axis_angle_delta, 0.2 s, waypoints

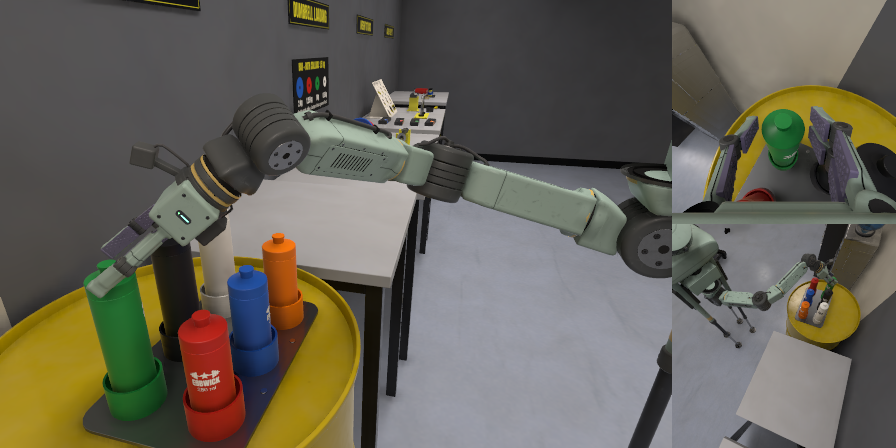R 797 574 212, 60 52 -61, 66 -75 0, 65. Base. Camera 342 812 452, 48 -79 -39, -85 -52 0

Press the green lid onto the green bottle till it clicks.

position: -0.9 -0.5 0.5; rotation: 0.15 -0.03 -0.99 0.8; gripper: 7.7
base: 0.1 0.0 0.0
